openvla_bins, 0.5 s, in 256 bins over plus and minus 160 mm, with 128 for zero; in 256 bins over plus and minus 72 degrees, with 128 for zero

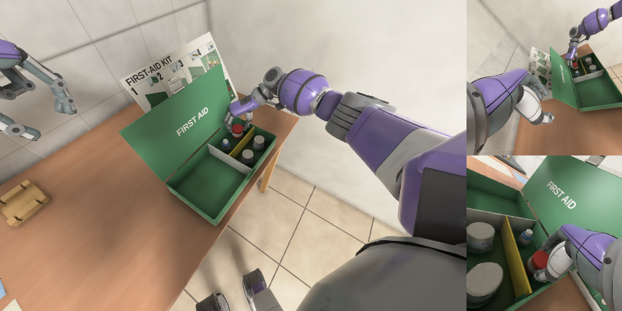R 12 -108 679, -17 61 78, -97 4 -24, 38, tips 15 14 125, 23 68 125, 6 66 125, -10 43 56. L -274 -55 251, 0 57 82, -26 79 -55, 41, tips 15 -19 124, 24 -74 126, 6 -74 126, -10 -40 66. Base. Head -25 55. Camera 545, 0 -57 -82

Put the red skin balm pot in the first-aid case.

128 133 136 128 128 128 61 128 128 128 128 128 128 128 128 128 128 128 128 128 128 128 128 128 128 108 128 128 128 128 128 128 128 128 128 128 128 128 128 128 128 128 128
